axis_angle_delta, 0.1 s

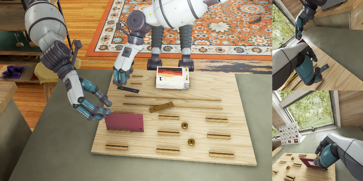R 882 -229 142, 1 77 -64, 100 -1 -1, 16, tips 22 40 153, 30 77 155, 5 76 154. L 660 -201 64, -1 -3 -100, -94 33 0, 13, tips 24 -35 133, 26 -82 135, 9 -54 93. Base. Camera 1431 -30 772, -71 -11 -70, -11 99 -5

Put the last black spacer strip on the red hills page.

right position: 0.0 0.0 0.0; gripper: 1.7; thumb: 0.0 0.0 0.0; index: 0.0 0.0 0.0; middle: 0.0 0.0 0.0
left position: -0.1 -0.1 -1.6; rotation: 0.25 -0.06 0.97 7.8; gripper: 1.3; thumb: 0.0 0.0 0.0; index: 0.0 0.0 0.0; middle: 0.0 0.0 0.0
base: 0.0 0.0 0.0
